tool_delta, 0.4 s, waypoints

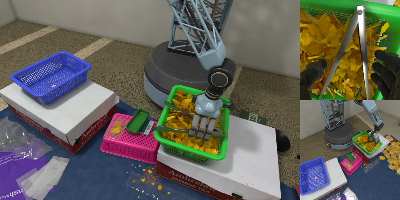R 252 665 547, -5 100 1, -24 0 -97, 104, tips 0 -65 176, 30 62 178, 0 63 178, -30 63 178. Camera 1038, 4 70 72, 100 -6 0

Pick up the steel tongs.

R500500498500500500490t500505500i500493500m500495500r500495500
